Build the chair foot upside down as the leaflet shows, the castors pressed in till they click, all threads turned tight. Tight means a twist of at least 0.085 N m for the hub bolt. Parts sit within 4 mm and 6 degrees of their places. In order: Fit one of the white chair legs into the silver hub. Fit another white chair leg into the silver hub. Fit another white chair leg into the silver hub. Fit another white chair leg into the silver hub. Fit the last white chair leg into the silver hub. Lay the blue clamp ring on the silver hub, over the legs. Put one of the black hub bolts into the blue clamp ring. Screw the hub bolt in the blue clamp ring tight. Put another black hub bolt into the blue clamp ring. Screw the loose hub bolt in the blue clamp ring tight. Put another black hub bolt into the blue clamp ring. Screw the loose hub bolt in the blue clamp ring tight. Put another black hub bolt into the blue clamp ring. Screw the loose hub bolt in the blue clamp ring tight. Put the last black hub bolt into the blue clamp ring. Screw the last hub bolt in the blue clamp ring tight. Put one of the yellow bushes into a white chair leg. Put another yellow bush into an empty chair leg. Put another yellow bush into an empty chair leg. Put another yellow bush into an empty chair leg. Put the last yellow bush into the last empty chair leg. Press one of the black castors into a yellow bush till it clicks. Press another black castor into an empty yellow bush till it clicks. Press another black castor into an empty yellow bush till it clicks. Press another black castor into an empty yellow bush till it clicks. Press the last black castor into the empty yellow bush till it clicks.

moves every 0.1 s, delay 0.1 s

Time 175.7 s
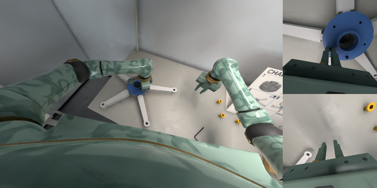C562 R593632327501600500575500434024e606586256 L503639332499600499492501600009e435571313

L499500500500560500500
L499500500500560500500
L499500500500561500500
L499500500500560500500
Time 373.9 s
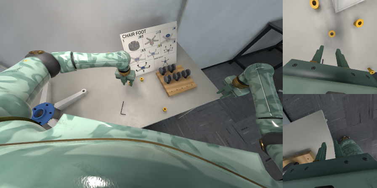C562 R625632319500600500526500403024e613584248 L475635340500600500598500482040e412561311

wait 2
L501506508
L502513517
L503517522501501501500
L503517521
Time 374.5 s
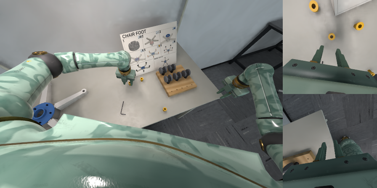C562 R625632319500600500526500403024e613584248 L476638343500600499598500482040e414562312

L502514516
L501511510
L501510505
L500509502
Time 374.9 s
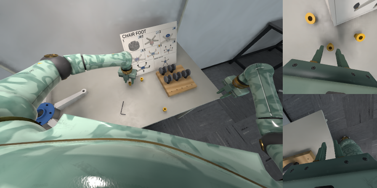C562 R625632319500600500526500403024e613584248 L476645350499600500598501481040e421566312

L500506500
hold
hold
hold
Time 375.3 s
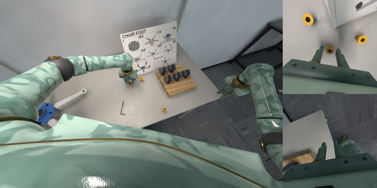C562 R625632319500600500526500403024e613584248 L476647350499600500598501481040e421567312

L500499500500500500460
hold
hold
hold
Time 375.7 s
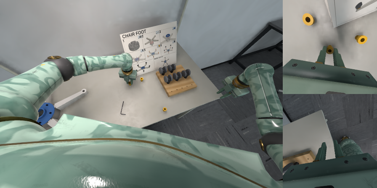C562 R625632319500600500526500403024e613584248 L476647350499600500598501481023e421567312

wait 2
L497489499500499500500
L493478497500497500500
L482476495500493499500
L470481491499488500500
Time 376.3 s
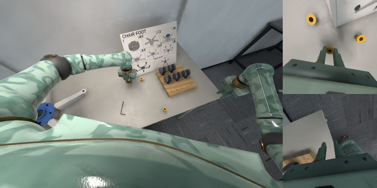C562 R625632319500600500526500403024e613584248 L475641350500600501599501484023e415563312

L457487487499483500500
L449491484499479500500
L442495482499477500500
L439497482499476500500
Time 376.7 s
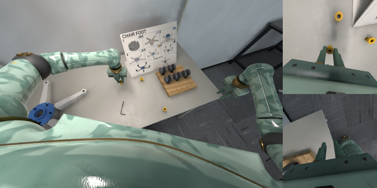C562 R625632319500600500526500403024e613584248 L456636344500600501599500510023e397558304

L438499482499475500500
L439499482500475500500
L439499481500475500500
L439499481499475500500
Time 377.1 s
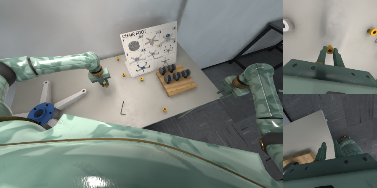C562 R625632319500600500526500403024e613584248 L434636337500600500591500541023e383554293

L442499482499476500500
L448499484500479500500
L460498488500484500500
L472499492499489501500
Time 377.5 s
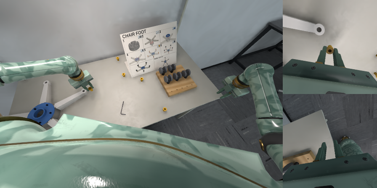C562 R625632319500600500526500403024e613584248 L410635329500600500572499569023e372546278

L486499496499494501500
hold
hold
L500500500
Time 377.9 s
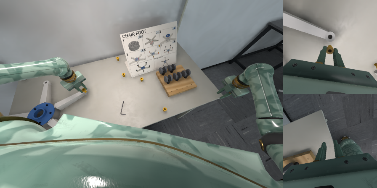C562 R625632319500600500526500403024e613584248 L403635327500600500564501576023e370543274

hold
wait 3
L493502503505500504500
L486505507509500509500
L484505507509500510500
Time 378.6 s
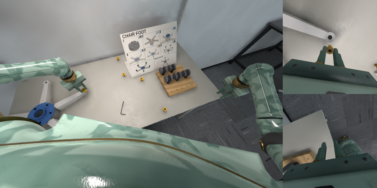C562 R625632319500600500526500403024e613584248 L402635328498600502565500576023e370543274

L488504507507500507500
L493504504504500505500
L496504502503500503500
L498503501
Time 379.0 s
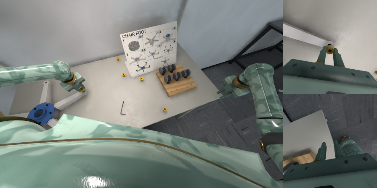C562 R625632319500600500526500403024e613584248 L396638330487598512565500576023e370544274

hold
hold
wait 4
L500501499499500500500
L500502499
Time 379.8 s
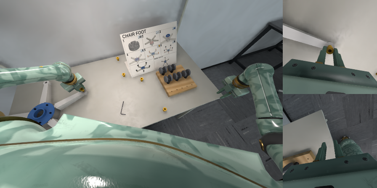C562 R625632319500600500526500403024e613584248 L396638331486598513565500576023e370545274

L500503499
L501502499
L501501499
L501501498
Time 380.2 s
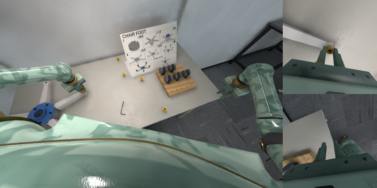C562 R625632319500600500526500403024e613584248 L396640330486598512565500576023e370545274

L500501499496500496500
L499501500493500492500
L498501501491500490500
L498501502492500491500
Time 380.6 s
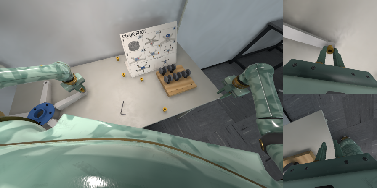C562 R625632319500600500526500403024e613584248 L396640330491599507565500576022e370545275

L498500502495500494500
L499500501
hold
L499500500501500501500
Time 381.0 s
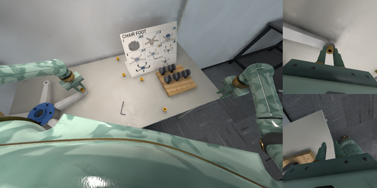C562 R625632319500600500526500403024e613584248 L395640331501600499565500576022e371546276

hold
hold
L499506500
L499511500
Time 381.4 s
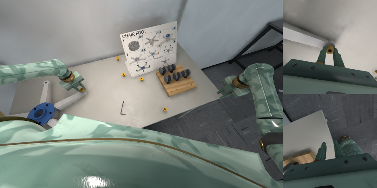C562 R625632319500600500526500403024e613584248 L395640331500600500565500576022e371546276

L500512500e503503505
L500508500e502501504
L500503500e501500502
hold
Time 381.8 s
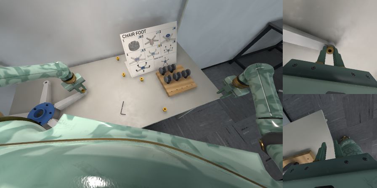C562 R625632319500600500526500403024e613584248 L395644331500600500565500576022e372547278

hold
hold
L500501500
L500500500500500500520
L500499500
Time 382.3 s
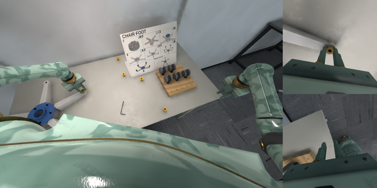C562 R625632319500600500526500403024e613584248 L395644331500600500565500576022e372547278

hold
hold
hold
hold
L503488500
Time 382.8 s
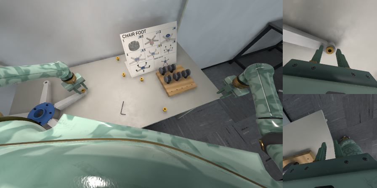C562 R625632319500600500526500403024e613584248 L395644331500600500565500576042e372547278

L508477501500501500500
L520476503500504500500
L533483505500506500497
L547489508500509500500
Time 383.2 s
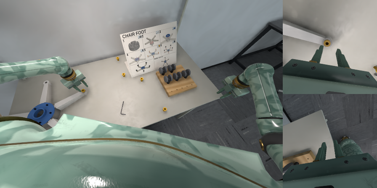C562 R625631319500600500526500403024e613584248 L403636332500600500568500573039e372545278

L557494509500511500500
L563497510500512500500
L565499510500512500500
L564500510500512500500e534514536
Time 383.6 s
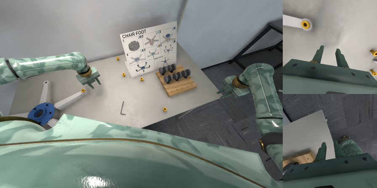C562 R625632319500600500526500403024e613584248 L429634337500600500580500561039e381552290

L564501510500512500500
L565500511500512499500
L566501510500512499500
L565500510500512500500
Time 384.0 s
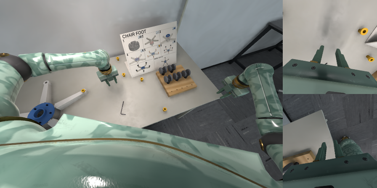C562 R625632319500600500526500403024e613584248 L456635342500600500589500546039e398557305

L565500510500512500500
L565500510501512500500
L564500511501512499500
L562500510501511499500
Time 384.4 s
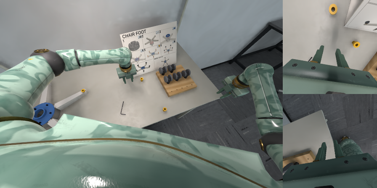C562 R625632319500600500526500403024e613584248 L480635346499600499595501531039e416561313

L557500509501510499500
L545500507501508500500
L530500505501506500500
L513500503
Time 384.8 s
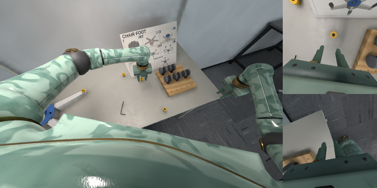C562 R625632319500600500526500403024e613584248 L501636350499600499598501518039e438563317

L504500501
hold
hold
hold
hold
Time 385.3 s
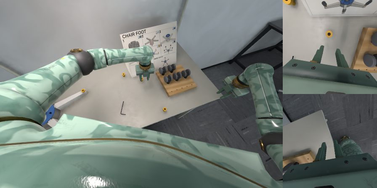C562 R625632319500600500526500403024e613584248 L504636351500600500599500517039e442563317

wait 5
L496506507
L492512515
L490516519
L491516518500501499500
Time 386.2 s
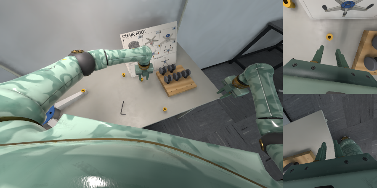C562 R625632319500600500526500403024e613584248 L502638354499600500599501517039e443564316

L493514514
L495511509
L498510504
L500509502
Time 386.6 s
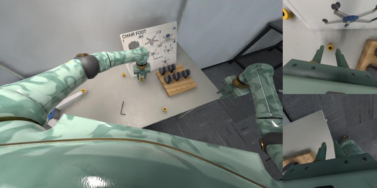C562 R625632319500600500526500403024e613584248 L499644360500600499599500516039e447567315

L500506501
hold
hold
L500499499500500500461
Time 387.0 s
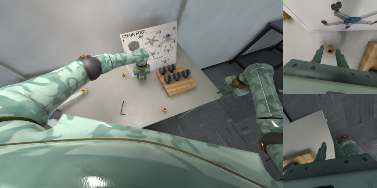C562 R625632319500600500526500403024e613584248 L499647360500600500599500516039e448568314

hold
hold
hold
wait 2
R487500498500495500516 L500493500
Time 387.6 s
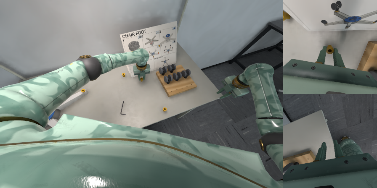C562 R625632319500600500526500403024e613584248 L499647360500600500599500516023e448568314

R472500495500490500500 L500486500
R456501492500484500500 L499484499
R446501491500480500500 L498487499
R439503490500478501500e489513495 L500493499
